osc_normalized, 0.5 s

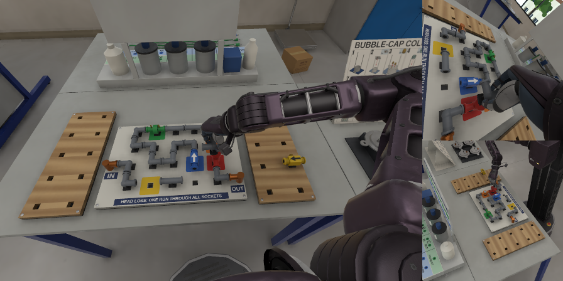R 430 -132 114, 0 -1 -100, 86 51 0, 13, tips 13 20 105, 12 55 106, 5 37 60, -9 34 53, -18 33 48. Base. Head -18 53. Camera 122 -26 560, 58 -19 -79, -32 -95 0

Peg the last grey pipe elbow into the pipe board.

[-0.230, 0.400, -0.261, -0.002, 0.008, 0.004, 1.00, 0.000, 0.000, 0.000, 0.000, 0.000, 0.000, 0.000, 0.000, 0.000, 0.000, 0.000, 0.000, 0.000, 0.000, 0.000, 0.000, 0.000, 0.000, 0.000, 0.000]
